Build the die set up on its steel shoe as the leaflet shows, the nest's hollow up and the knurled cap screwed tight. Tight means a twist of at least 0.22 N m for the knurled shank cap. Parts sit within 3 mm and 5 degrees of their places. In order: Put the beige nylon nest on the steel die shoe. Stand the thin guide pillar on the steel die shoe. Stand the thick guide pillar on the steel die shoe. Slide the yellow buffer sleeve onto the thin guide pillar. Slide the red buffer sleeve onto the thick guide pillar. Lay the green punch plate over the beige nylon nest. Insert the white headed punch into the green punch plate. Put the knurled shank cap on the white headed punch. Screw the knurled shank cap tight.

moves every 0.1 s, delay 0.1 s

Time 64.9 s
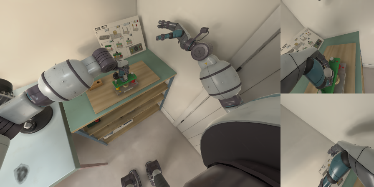C557 R530573404402502519519495598119t521486652i530630654m506630655e628626278 L475633373501600501473501404034t521472653i530417655m505418654e376588275

L500503499
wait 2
L500501500t501488498i500508498m501504499
Lt500496500i500503500m500501500
L500501499t500501500i500499500m500499500
hold
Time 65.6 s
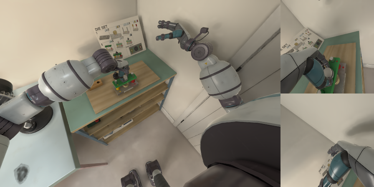C557 R530573404402502519519495598119t521486652i530630654m506630655e628626278 L475633373501600501473501404036t521473654i530417655m506417654e376588275

Li500499500m500499500
Lt500501500i500499500m500499500
L500500500t500503500i500497500m500497500
Lt500506500i500491500m500491500
Lt500506500i499488499m500488500
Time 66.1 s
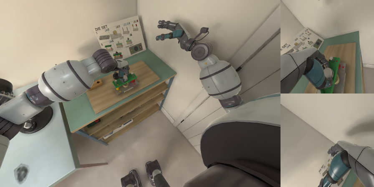C557 R530573404402502519519495598119t521486652i530630654m506630655e628626278 L475634372501600501473501404044t521477654i530412655m505412654e376588275

Lt500502500i500493500m500493500
Lt500498500i500501500m501500500
L500496500t501500500i501500500m500499500
L500489500t500505500i500496500m500495500
L496483505500499500500t500509500i500491500m500491500
